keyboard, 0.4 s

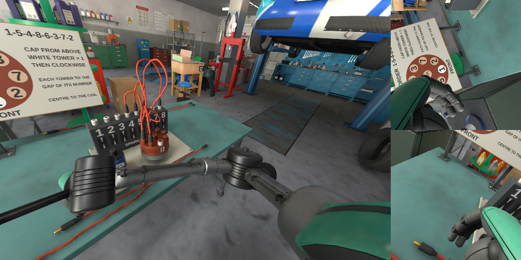R -248 357 169, -20 98 -6, -71 -10 70, 24, tips 15 27 124, 24 66 125, 6 66 125, -10 40 66, -22 39 60. L -504 90 52, -77 64 -3, -17 -25 -95, 24, tips 15 -27 124, 24 -66 125, 7 -66 125, -10 -40 66, -21 -39 60. Base. Head -30 22. Camera 1234, 6 54 84, 99 -11 0

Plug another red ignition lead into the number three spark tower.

R> a2 f26 s5 k2 e1 j2 x1 L> x1
